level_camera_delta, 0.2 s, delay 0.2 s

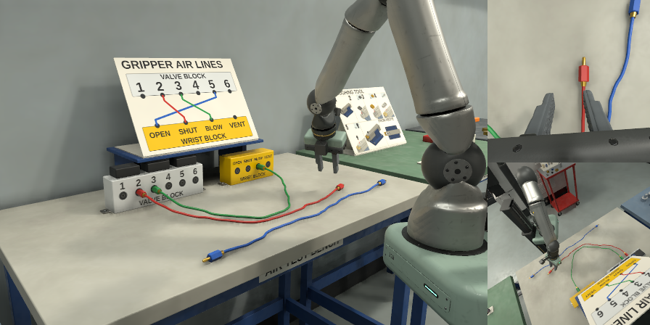R 252 305 1174, 20 91 37, 87 1 -49, 36. Base. Camera 1262, 0 24 97, 100 0 0

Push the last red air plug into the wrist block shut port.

R537527514500511499500
